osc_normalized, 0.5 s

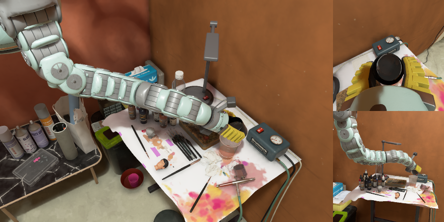R 652 346 836, 50 67 -55, 80 -60 -1, 54. Camera 859 -178 1406, -50 52 -69, 72 70 0

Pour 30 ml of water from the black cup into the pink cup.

[0.002, 0.095, -0.010, 0.099, -0.076, 0.059, -0.04]
